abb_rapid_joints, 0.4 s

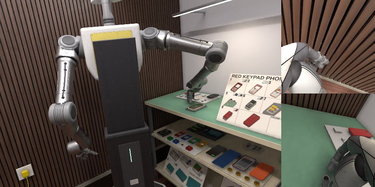R joints -53 59 0 113 39 -12 34, 235 -561 860, 9 23 -97, 97 -24 3, 10, tips 17 32 122, 18 70 124, 7 47 80, -11 43 71. L joints -41 12 -19 83 15 2 68, 168 249 623, 36 -66 -66, -63 -69 36, 104, tips 9 10 133, 25 -112 135, 6 -113 135, -11 -113 131. Torso joints 878. Base. Camera -1014 68 1319, 95 -18 -25, -22 -97 -11
T_ROB_R: MoveAbsJ [-52.6,58.9,-0.4,113.3,39.0,-11.9,34.2], vmax, fine, tool0;
T_ROB_R: g_MoveTo 10.2;
T_ROB_R: Set_thumb [16.6,32.0,122.4];
T_ROB_R: Set_index [18.0,69.7,124.0];
T_ROB_R: Set_middle [6.8,47.1,79.6];
T_ROB_R: Set_ring [-10.7,43.5,71.1];
T_ROB_L: MoveAbsJ [-41.1,12.2,-19.4,82.6,14.6,2.0,67.6], vmax, fine, tool0;
T_ROB_L: g_MoveTo 103.7;
T_ROB_L: Set_thumb [8.8,9.9,133.1];
T_ROB_L: Set_index [24.9,-112.4,134.9];
T_ROB_L: Set_middle [6.4,-112.6,135.3];
T_ROB_L: Set_ring [-11.4,-113.3,131.3];
Set_torso [877.5];
Set_base [0.0,0.0,0.0];

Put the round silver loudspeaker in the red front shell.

T_ROB_R: MoveAbsJ [-52.2,59.2,-1.4,112.4,39.7,-10.8,34.0], vmax, fine, tool0;
T_ROB_R: g_MoveTo 10.8;
T_ROB_R: Set_thumb [16.4,32.0,122.3];
T_ROB_R: Set_index [17.5,69.5,124.0];
T_ROB_R: Set_middle [6.7,47.3,79.3];
T_ROB_R: Set_ring [-10.8,43.5,71.2];
T_ROB_L: Set_middle [6.5,-112.5,135.3];
